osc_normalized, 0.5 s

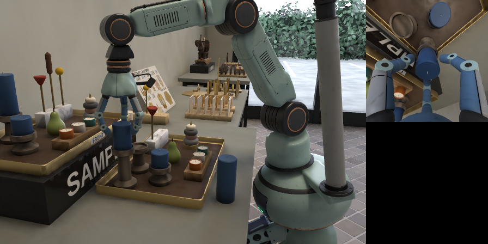R 490 170 181, 0 0 -100, 6 100 0, 59, tips 0 -37 147, 33 19 146, -32 19 147. Base. Camera 391 941 428, -8 -95 -29, -100 8 1

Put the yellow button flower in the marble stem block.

[-0.023, -0.288, 0.311, -0.016, -0.011, 0.000, 0.17, 0.000, 0.000, 0.000, 0.000, 0.000, 0.000, 0.000, 0.000, 0.000, 0.000, 0.000, 0.000]
